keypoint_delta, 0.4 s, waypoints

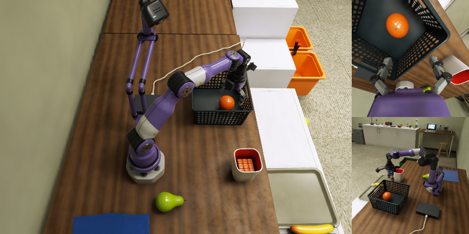R 219 781 655, -1 100 0, 69 0 -73, 82. Camera 934, 0 81 58, 100 0 0

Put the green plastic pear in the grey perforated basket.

R465507361493499498492502497
